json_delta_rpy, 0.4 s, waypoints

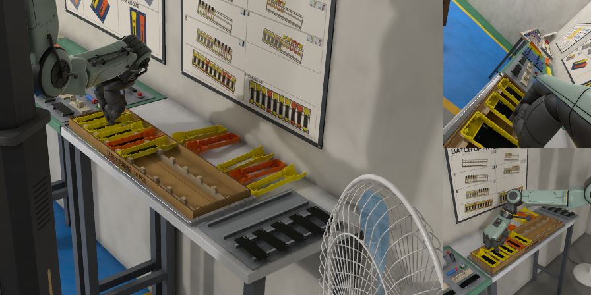R 496 72 31, 10 -5 -99, 53 85 1, 0, tips 27 52 97, 24 53 147, 8 52 90, -14 48 80. Base. Camera -1048 -806 870, 83 31 -46, 36 -93 2

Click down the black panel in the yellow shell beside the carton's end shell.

{"arm": {"position": {"x": 11.5, "y": 24.1, "z": 19.2}, "rotation": {"roll": -0.3, "pitch": 0.5, "yaw": 0.1}, "thumb": {"thumb_x": 0.0, "thumb_y": 0.6, "thumb_z": 0.0}, "index": {"index_x": -1.6, "index_y": 9.0, "index_z": 2.7}, "middle": {"middle_x": 0.0, "middle_y": 0.0, "middle_z": -0.1}, "ring": {"ring_x": 0.0, "ring_y": 0.0, "ring_z": -0.1}}, "base": {"forward": -0.1, "left": 0.0, "turn_left": 0.0}}
